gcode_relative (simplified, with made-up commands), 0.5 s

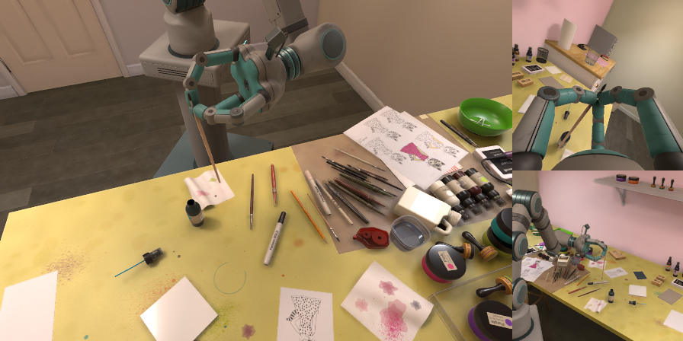R 292 -502 321, -61 -79 -6, -79 61 -2, 3, tips 0 -12 161, 9 7 162, -9 6 162. Camera 517 -828 612, -22 60 -77, 95 30 -3

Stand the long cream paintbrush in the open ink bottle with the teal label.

G91 G1 X-38.4 Y-35.6 Z-4.8 A-1.0 B3.9 C2.3 S0.0
